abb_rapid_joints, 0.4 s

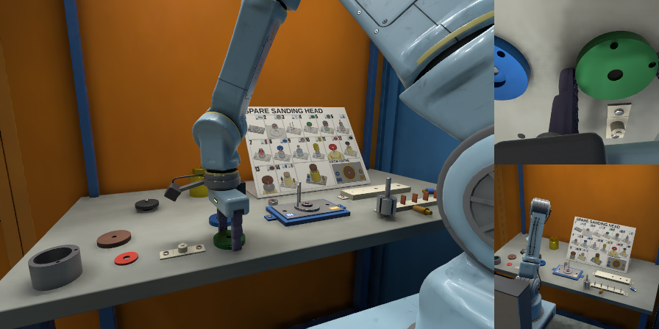R joints -8 34 20 127 -35 27 127, 426 162 14, 0 0 -100, -99 -12 0, 59. Torso joints 520. Camera -29 265 229, 93 -31 -18, -32 -95 -1
MoveAbsJ [-8.4,33.6,19.6,126.9,-35.4,27.2,127.5], vmax, fine, tool0;
g_MoveTo 58.7;
Set_torso [519.9];

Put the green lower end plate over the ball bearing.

MoveAbsJ [0.1,30.3,26.3,127.9,-36.6,31.7,110.1], vmax, fine, tool0;
g_MoveTo 49.6;
